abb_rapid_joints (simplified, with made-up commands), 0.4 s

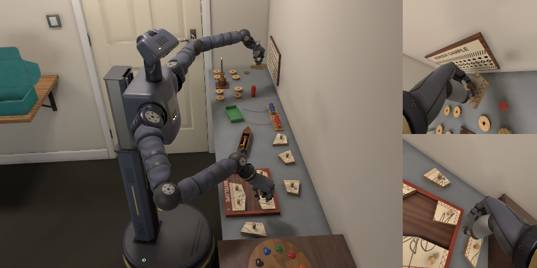R joints 56 63 -68 115 43 -65 54, 534 -267 875, 1 -1 -100, 100 5 1, 14, tips 15 27 125, 15 67 126, 7 43 73, -10 41 66, -22 40 59. L joints 99 86 -97 58 78 -56 19, 462 781 989, 1 0 -100, -72 -69 -1, 0, tips 15 -36 124, 16 -58 125, 7 -44 64, -10 -41 57, -21 -40 52. Torso joints 668. Base. Camera 527 -1388 1976, -17 80 -57, 98 17 -5
T_ROB_R: MoveAbsJ [56.1,62.6,-67.5,115.3,43.1,-65.1,53.8], v10, fine, tool0;
T_ROB_R: g_MoveTo 13.6;
T_ROB_R: Set_thumb [14.9,26.7,124.8];
T_ROB_R: Set_index [15.1,67.4,125.8];
T_ROB_R: Set_middle [6.6,43.2,73.5];
T_ROB_R: Set_ring [-9.7,40.7,66.3];
T_ROB_R: Set_little [-21.8,39.6,58.9];
T_ROB_L: MoveAbsJ [98.6,86.1,-96.6,57.7,78.1,-56.1,18.9], v10, fine, tool0;
T_ROB_L: g_MoveTo 0.0;
T_ROB_L: Set_thumb [15.2,-36.2,123.6];
T_ROB_L: Set_index [15.9,-57.9,124.9];
T_ROB_L: Set_middle [6.7,-44.2,64.3];
T_ROB_L: Set_ring [-9.6,-41.0,57.3];
T_ROB_L: Set_little [-21.4,-40.4,51.9];
Set_torso [667.8];
Set_base [0.0,0.0,0.0];

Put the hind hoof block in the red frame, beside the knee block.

T_ROB_R: MoveAbsJ [57.0,71.7,-68.5,107.2,75.9,-46.4,2.2], v150, fine, tool0;
T_ROB_R: g_MoveTo 13.5;
T_ROB_R: Set_thumb [14.7,26.8,124.8];
T_ROB_R: Set_index [15.1,67.1,125.8];
T_ROB_R: Set_middle [6.6,43.3,73.7];
T_ROB_R: Set_ring [-9.7,40.7,66.5];
T_ROB_R: Set_little [-20.8,38.6,59.9];
T_ROB_L: MoveAbsJ [101.4,88.3,-90.8,75.9,72.3,-66.6,26.5], v300, fine, tool0;
T_ROB_L: Set_thumb [16.2,-45.9,120.6];
T_ROB_L: Set_index [17.9,-47.8,121.8];
T_ROB_L: Set_middle [6.7,-44.9,63.1];
T_ROB_L: Set_ring [-10.0,-43.4,55.5];
T_ROB_L: Set_little [-21.6,-41.9,50.5];
